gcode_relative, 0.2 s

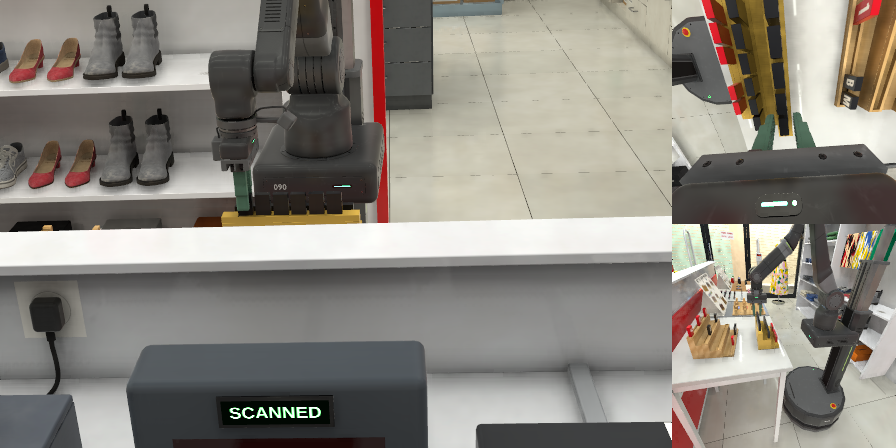R 486 -80 129, 0 0 -100, 100 1 0, 26. Base. Camera 2020 252 751, -91 -10 -40, -9 99 -5

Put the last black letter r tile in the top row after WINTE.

G91 G1 X0.1 Y0.3 Z0.7 A0.0 B0.0 C0.0 S30.5
